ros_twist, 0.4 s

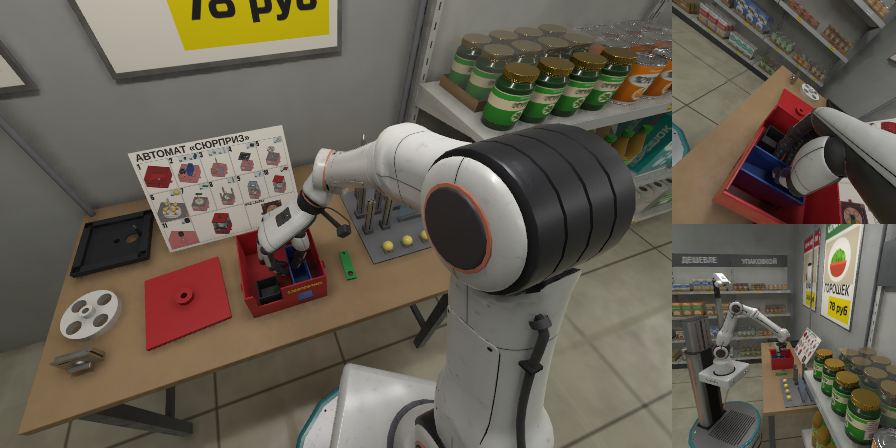R 380 368 84, 0 -1 -100, -48 88 -1, 9, tips 21 51 176, 33 81 178, 9 82 177, -15 60 82, -31 58 74. Base. Camera 16 173 722, 63 12 -77, 19 -98 0

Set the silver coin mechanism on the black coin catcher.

twist: {linear: {x: -0.004, y: 0.007, z: 0.041}, angular: {x: 0.00, y: 0.01, z: -0.02}}
gripper: {position: 0.013}
thumb: {thumb_x: 0.002, thumb_y: 0.000, thumb_z: 0.000}
index: {index_x: 0.000, index_y: 0.000, index_z: 0.000}
middle: {middle_x: 0.000, middle_y: 0.002, middle_z: 0.000}
ring: {ring_x: 0.000, ring_y: -0.004, ring_z: 0.019}
little: {little_x: -0.001, little_y: -0.001, little_z: 0.012}
cmd_vel: {linear: {x: 0.000, y: 0.000}, angular: {z: 0.000}}
